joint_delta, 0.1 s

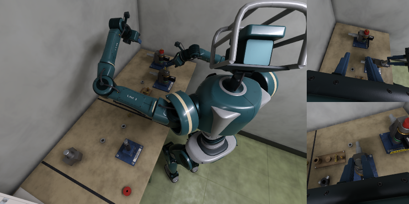R joints 65 24 -59 115 -132 79 35, 488 24 206, 54 49 -69, 67 -74 0, 19. L joints 103 50 -75 82 -74 72 -14, 587 203 366, 46 -54 -71, -76 -64 -1, 40. Torso joints 434. Base. Camera -191 433 819, 55 -24 -80, -40 -92 0

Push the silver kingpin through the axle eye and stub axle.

R473507484501472477499481 L500500500501500500500500 B500500500
